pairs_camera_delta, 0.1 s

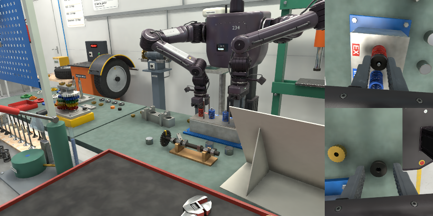R 207 49 1311, 5 95 32, 62 -28 73, 44. L 327 16 1035, 5 95 32, -61 28 -74, 25. Base. Camera 1360, -5 -95 -32

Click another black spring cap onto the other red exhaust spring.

R: position x=+0 y=+2 z=+0 rotation rx=+0.1 ry=+0.1 rz=+0.0 | L: position x=+0 y=+3 z=+1 rotation rx=+0.1 ry=+0.1 rz=+0.0 grip=-25 | base forward=+0 left=+0 turn_left=+0.0
